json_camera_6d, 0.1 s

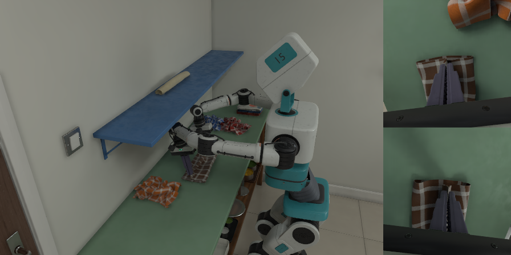R 95 135 1871, 27 90 34, 89 -10 -44, 3. L -8 241 1662, 27 90 35, -89 10 44, 2. Base. Camera 999, -4 -90 -44
{"right": {"position": [0.095, 0.135, 1.871], "rotation": [0.362, -0.425, 0.830, 0.893, -0.097, -0.439], "gripper": 0.003}, "left": {"position": [-0.008, 0.241, 1.662], "rotation": [-0.359, 0.427, -0.830, -0.894, 0.096, 0.437], "gripper": 0.002}, "base": [0.000, 0.000, 0.000]}

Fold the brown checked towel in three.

{"right": {"position": [0.090, 0.143, 1.876], "rotation": [0.362, -0.430, 0.827, 0.891, -0.102, -0.443], "gripper": 0.005}, "left": {"position": [-0.014, 0.250, 1.668], "rotation": [-0.359, 0.427, -0.830, -0.891, 0.107, 0.441], "gripper": 0.004}, "base": [0.000, 0.000, 0.000]}
